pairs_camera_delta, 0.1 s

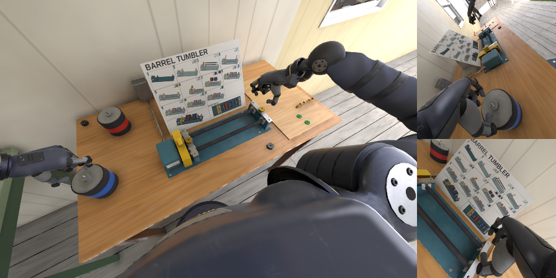R 209 -155 548, 0 52 85, -67 -63 39, 26, tips 16 18 107, 16 74 108, 7 43 74, -9 40 66, -21 39 59. L -399 108 428, 0 53 85, -76 55 -34, 23, tips 17 -20 107, 17 -73 107, 7 -43 69, -10 -41 61, -22 -39 55. Base. Camera 1385, 0 -52 -85

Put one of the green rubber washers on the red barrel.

R: position x=+27 y=+2 z=+12 rotation rx=+0.0 ry=+8.4 rz=+13.6 grip=-2 thumb thumb_x=+0 thumb_y=+3 thumb_z=+0 index index_x=+0 index_y=+0 index_z=+0 middle middle_x=+0 middle_y=+0 middle_z=+0 ring ring_x=+0 ring_y=+0 ring_z=+0 little little_x=+0 little_y=+0 little_z=-1 | L: position x=-19 y=-31 z=-35 rotation rx=+0.0 ry=+0.0 rz=-0.1 grip=-1 thumb thumb_x=+0 thumb_y=-1 thumb_z=-1 index index_x=+0 index_y=-1 index_z=+0 middle middle_x=-1 middle_y=-1 middle_z=+4 ring ring_x=+0 ring_y=+0 ring_z=+2 little little_x=+0 little_y=+0 little_z=+1 | base forward=+0 left=+0 turn_left=+0.0
